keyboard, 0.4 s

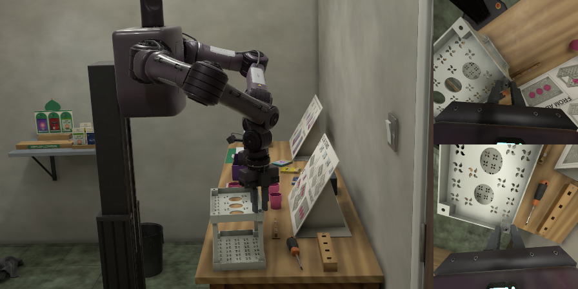R 98 593 1647, 0 100 1, 92 0 40, 21. L 97 594 1883, 0 100 0, 65 0 76, 21. Base. Camera 787, -1 23 97, 100 5 0

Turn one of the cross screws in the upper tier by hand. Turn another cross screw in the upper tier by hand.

R> w1 k1 q14 x21 L> r1 q14 x21
